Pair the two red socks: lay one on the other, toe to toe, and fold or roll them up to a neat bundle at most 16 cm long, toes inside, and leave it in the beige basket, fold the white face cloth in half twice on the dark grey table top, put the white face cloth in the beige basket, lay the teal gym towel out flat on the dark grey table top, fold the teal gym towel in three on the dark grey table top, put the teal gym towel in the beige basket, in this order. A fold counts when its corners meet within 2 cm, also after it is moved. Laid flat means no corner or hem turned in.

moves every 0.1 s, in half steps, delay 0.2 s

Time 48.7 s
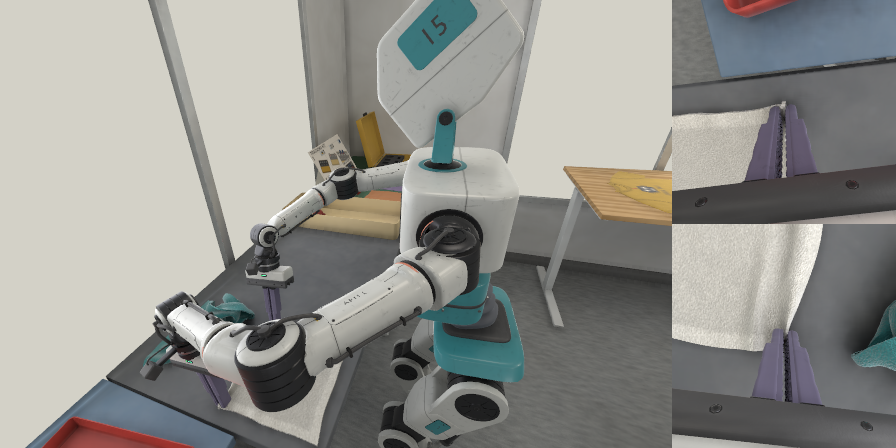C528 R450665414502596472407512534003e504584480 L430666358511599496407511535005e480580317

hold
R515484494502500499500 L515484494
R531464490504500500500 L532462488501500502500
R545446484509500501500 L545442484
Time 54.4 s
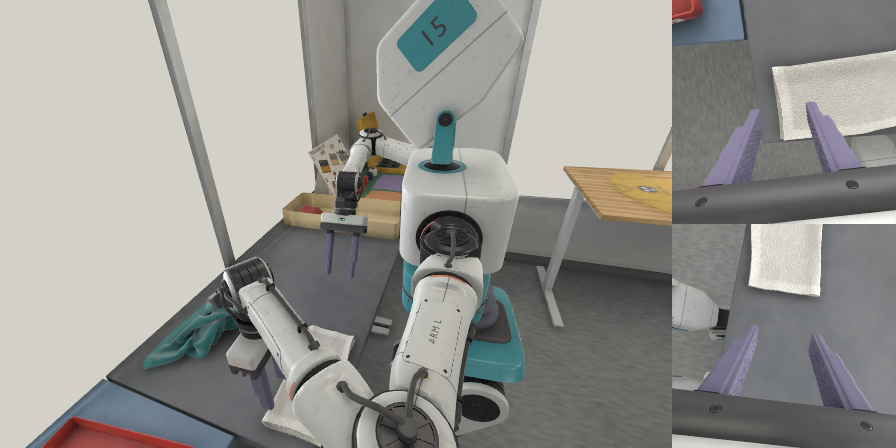C528 R498635430486588454406503535059e531565531 L466638345500600500530500595051e513574287

L521570494509500496500
L524576495510500498500
L524578495510500498500
L519572495508500499500
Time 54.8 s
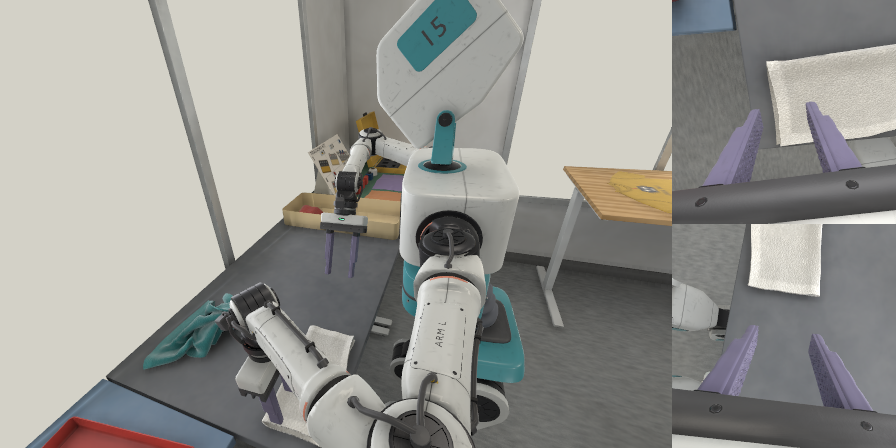C528 R498635430486588455406503535059e531565531 L469649344502600506530494595051e517575285

L511558496
L504542500502500499474
L502522506
L504506509500500500462
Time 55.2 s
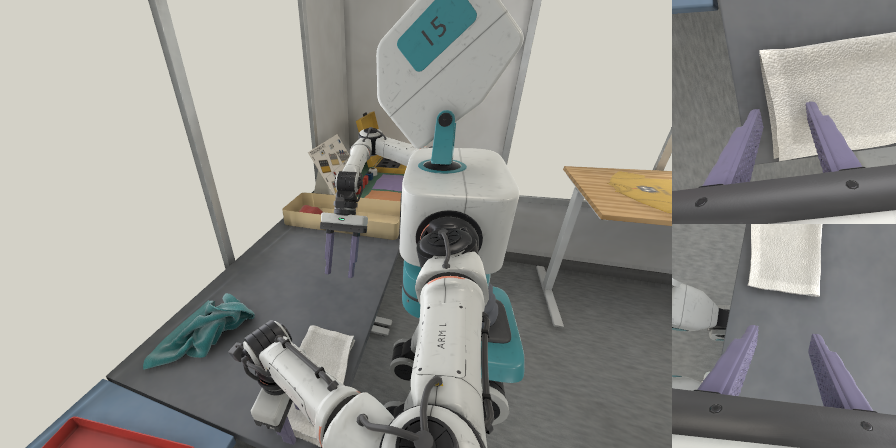C528 R498635430486588455406503535059e531565531 L473664344503599510530489595051e520575284

L504500511
L502500510500500500490
L502502510500500500493
L504502511500500500493
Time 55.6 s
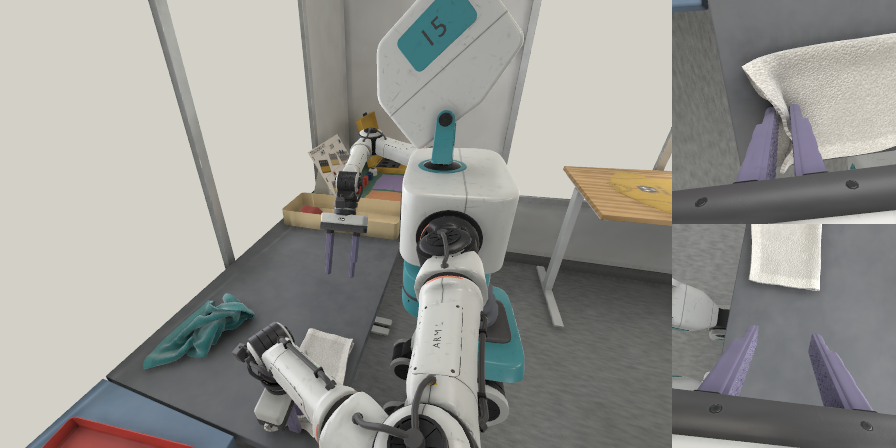C528 R498635430486588455406503535059e531565531 L474665346503599511530489595014e519576285

L504500511500500500493
L504500511
L503502507500500500490
L501502502499500498495
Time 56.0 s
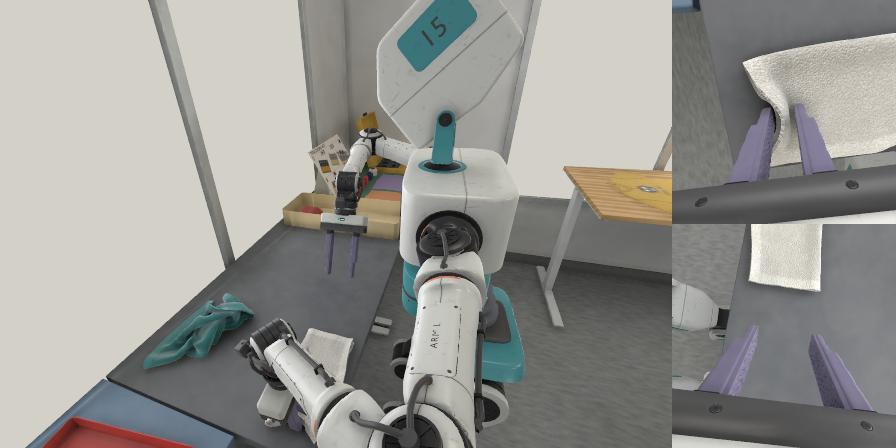C528 R498635430486588455406503535059e531565531 L474665348503599511530489595013e518576285

hold
L500502500500500500493
L500502500500500500493
L500502500500498500495
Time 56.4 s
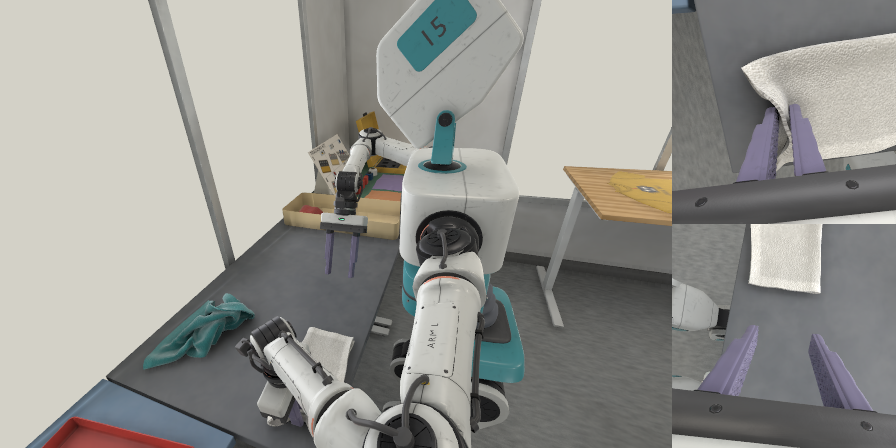C528 R498635430486588455406503535059e531565531 L474665348504599511530489595014e517577285

L500502500
hold
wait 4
L506480515500502500500
L511456532
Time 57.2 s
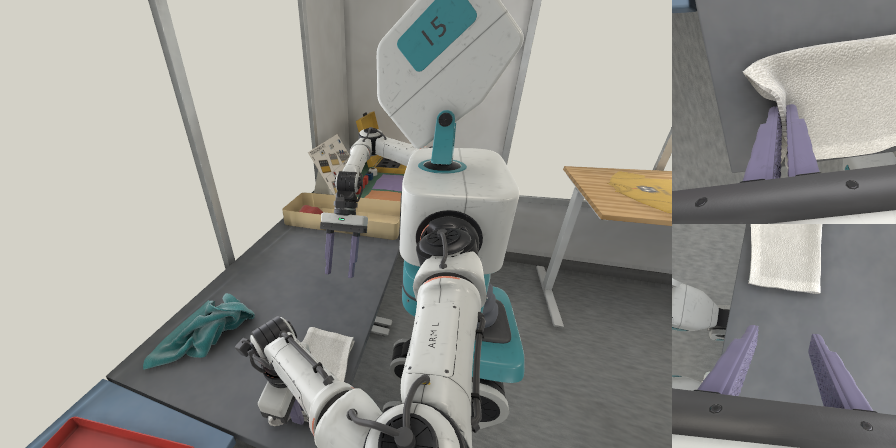C528 R498635430486588455406503535059e531565531 L474665349503599511529489595007e517577285

L513440551500504500500
L519436566
L524446579500504500500
L527460586502506499500e433500537
